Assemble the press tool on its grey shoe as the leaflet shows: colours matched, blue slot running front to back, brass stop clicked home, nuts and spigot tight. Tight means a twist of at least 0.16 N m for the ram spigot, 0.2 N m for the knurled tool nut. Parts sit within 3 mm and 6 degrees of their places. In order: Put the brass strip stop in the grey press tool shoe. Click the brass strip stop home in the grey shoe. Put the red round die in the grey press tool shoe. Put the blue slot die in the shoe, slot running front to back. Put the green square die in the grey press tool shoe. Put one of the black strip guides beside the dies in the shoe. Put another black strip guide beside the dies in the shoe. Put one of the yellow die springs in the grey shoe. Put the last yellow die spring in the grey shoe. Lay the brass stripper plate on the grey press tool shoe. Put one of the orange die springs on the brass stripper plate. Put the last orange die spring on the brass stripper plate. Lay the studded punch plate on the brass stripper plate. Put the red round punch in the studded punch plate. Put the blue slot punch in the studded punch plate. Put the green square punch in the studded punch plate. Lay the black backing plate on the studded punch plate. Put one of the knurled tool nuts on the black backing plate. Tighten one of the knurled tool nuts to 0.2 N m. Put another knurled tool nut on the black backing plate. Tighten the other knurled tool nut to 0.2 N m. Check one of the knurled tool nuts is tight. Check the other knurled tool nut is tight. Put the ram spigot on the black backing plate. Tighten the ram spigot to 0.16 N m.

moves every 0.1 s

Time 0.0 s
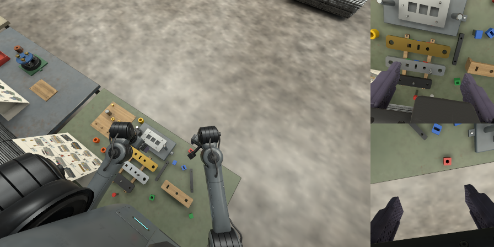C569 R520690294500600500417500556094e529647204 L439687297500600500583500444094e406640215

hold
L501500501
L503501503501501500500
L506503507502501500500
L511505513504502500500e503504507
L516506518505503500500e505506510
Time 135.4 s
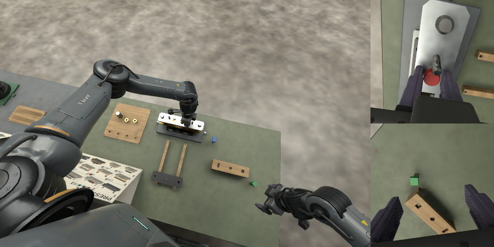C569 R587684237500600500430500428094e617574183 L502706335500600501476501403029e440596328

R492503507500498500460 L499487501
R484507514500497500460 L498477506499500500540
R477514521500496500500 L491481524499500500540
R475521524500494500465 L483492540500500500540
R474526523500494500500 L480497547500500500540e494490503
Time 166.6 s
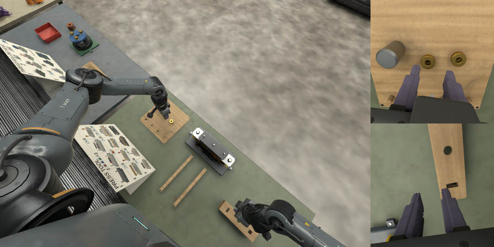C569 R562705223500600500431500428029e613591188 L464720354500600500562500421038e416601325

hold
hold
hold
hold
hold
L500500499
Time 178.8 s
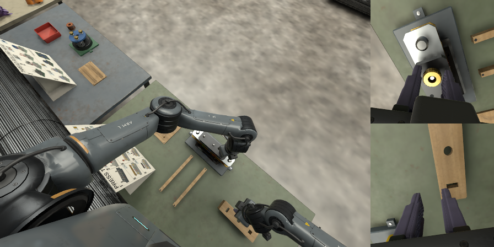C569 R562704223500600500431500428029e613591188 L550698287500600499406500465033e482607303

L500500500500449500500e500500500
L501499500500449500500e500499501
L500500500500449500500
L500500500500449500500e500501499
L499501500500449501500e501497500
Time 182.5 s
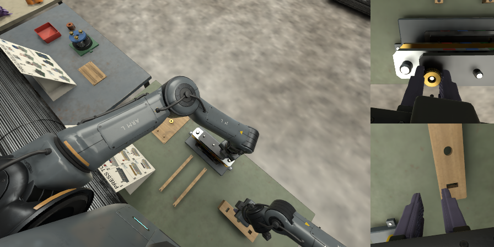C569 R562705223500600500431500428029e613591188 L550698287500600500451500587026e493584304

L500500500500554500500e499501500
L500500500500554500500e500500500
L500500500500554500500e500500500
L500500500500554500500e500499500
L500500500500554500500e500500500
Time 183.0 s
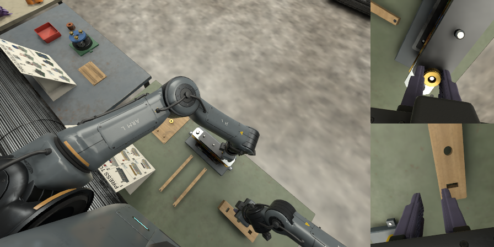C569 R562704223500600500431500428029e613591188 L550698287499600500540500592026e493584303

L500500500500554500500e498501501
L500500500500554500500e498500501
L500500500500554500500
L500500500499554500500
L500500500499554500500e508485495
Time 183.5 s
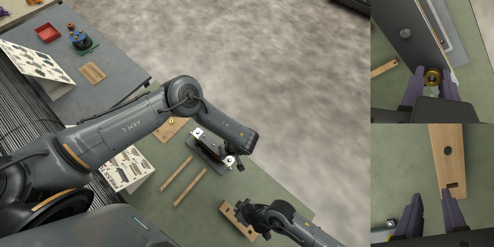C569 R562705223500600500431500428029e613591188 L550698287500600500600500502026e494581302

L500500500500542500500
L500500500500520500500
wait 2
L500500500500500500510
L500500500500500500507
hold
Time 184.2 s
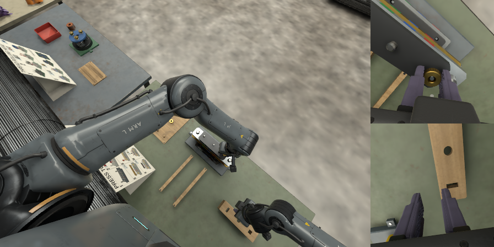C569 R562705223500600500431500428029e613591188 L550698287500600500597500475026e496578301

hold
L500500500500496500500
L500500500500477500500
L500500500500457500500
L500500501500449500500
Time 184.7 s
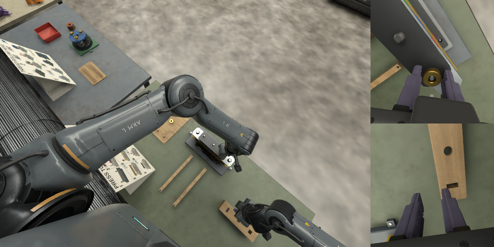C569 R562705223500600500431500428029e613591188 L550698287500600500600500508033e494581303

L500500500501447500500
L500500500501446500500
L500500500500447500500
L500500500500447500500
L500500500500447500500
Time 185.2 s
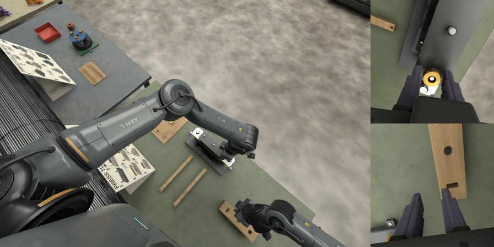C569 R562705223500600500431500428029e613591188 L550698287500600500546500589033e490590305

L500500500500447500500
L500500500500447500500
L500501500500447500500
L500501500500447500500
L500500500500447500500
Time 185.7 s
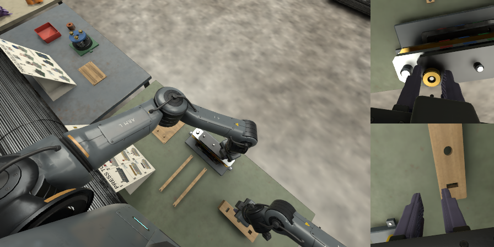C569 R562705223500600500431500428029e613591188 L550698287500600500448500586033e485599304

L500500500500447500500
L500500500500446500500
L500500500500446500500
L500500500500447500500
L500500500500447501500e498507496
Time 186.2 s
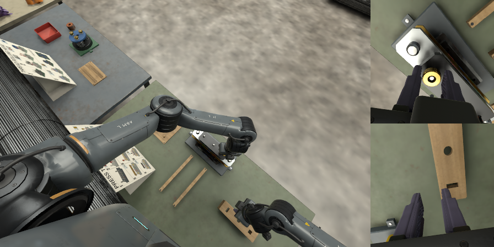C569 R562705223500600500431500428029e613591188 L550698287500600500400500501033e482607303

L500501499500447501500e500503497
L501500500500447500500e501500499
L500500500500447500500e499501500
L500500500500446500500e500501500
L500500499500447500500e500500500
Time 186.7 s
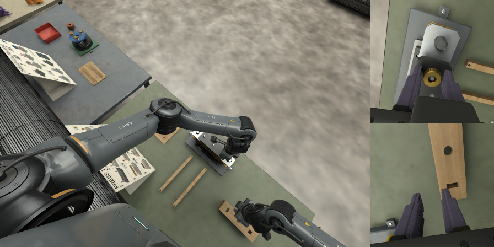C569 R562705223500600500431500428029e613591188 L550698287500600500438500421033e482608302

L500500500500447500500e500501499
L500500500500446500500e500500500
L500500500500446500500e500501500
L500500500500447500500e500501500
L500500500500451500500
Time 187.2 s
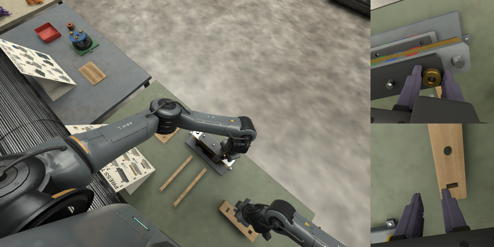C569 R562705223500600500431500428029e613591188 L550698287500600500544500410033e481608302

L500500500500469500500
hold
hold
L500500500500500500467
hold
hold
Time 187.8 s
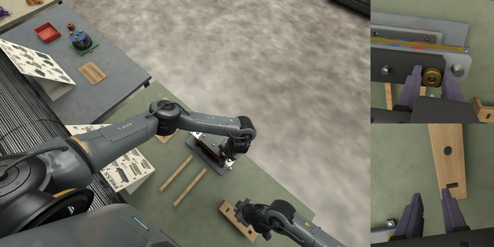C569 R562705223500600500431500428029e613591188 L550698287500600500567500426033e481610301

hold
hold
hold
L500500500500504500500
L500500500500523500500
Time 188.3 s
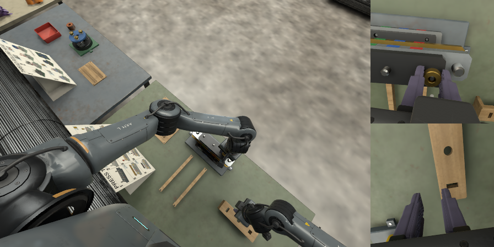C569 R562705223500600500431500428029e613591188 L550698287500600500561500421026e481609301

L500500500500543500500
L500500500500552500500
L500500500500554500500e507484505
L500500500500554500500
L500500500500554500500
